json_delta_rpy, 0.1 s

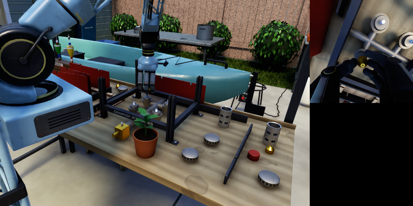R 659 176 119, 0 -1 -100, -78 -62 0, 26, tips 0 -22 176, 30 16 176, 0 27 179, -30 16 176. Base. Camera -96 -614 544, 65 63 -42, 71 -71 3

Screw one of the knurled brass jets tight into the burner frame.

{"arm": {"position": {"x": 0.3, "y": 0.4, "z": -1.3}, "grip": 0.07}}
